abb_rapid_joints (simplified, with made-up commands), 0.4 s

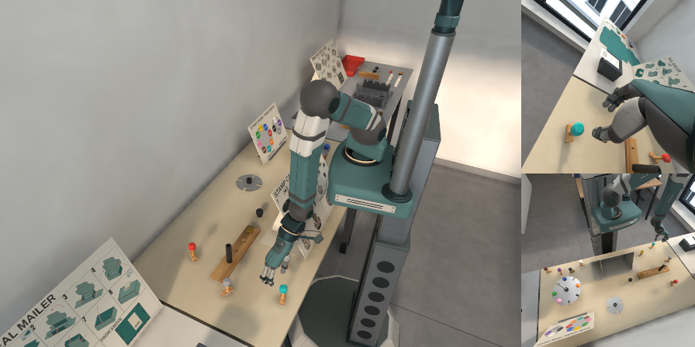R joints -62 48 132 -38 0, 245 382 134, 0 -1 -100, 46 89 0, 44, tips 15 17 124, 24 77 126, 7 77 125. Torso joints 796. Base. Camera 59 1140 1139, 24 -76 -61, -95 -31 1
MoveAbsJ [-62.1,48.3,132.5,-37.6,-0.3], v10, fine, tool0;
g_MoveTo 44.2;
Set_thumb [15.4,17.5,124.5];
Set_index [23.6,76.7,125.8];
Set_middle [6.9,76.6,125.3];
Set_torso [796.2];
Set_base [0.0,0.0,0.0];

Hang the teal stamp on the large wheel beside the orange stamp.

MoveAbsJ [-64.3,53.0,133.4,-43.4,0.2], v100, fine, tool0;
g_MoveTo 44.4;
Set_thumb [15.5,17.3,124.5];
Set_middle [6.8,76.6,126.0];
